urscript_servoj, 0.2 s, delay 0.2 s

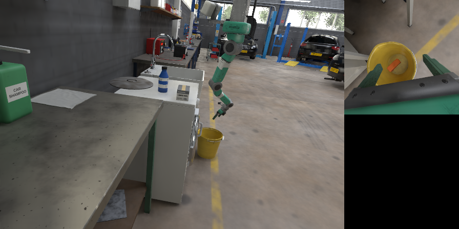R joints 12 22 116 64 7 -67 61, 106 -328 433, 47 -11 -87, -22 -98 0, 110. Torso joints 111. Base. Camera -410 1807 1298, 41 -83 -38, -88 -47 9
servoj([0.2171, 0.3830, 2.0309, 1.1149, 0.1220, -1.1680, 1.0635])
rq_move(1)
set_torso([0.111])
set_base([0.000, 0.000, 0.0000])

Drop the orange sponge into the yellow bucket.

halt
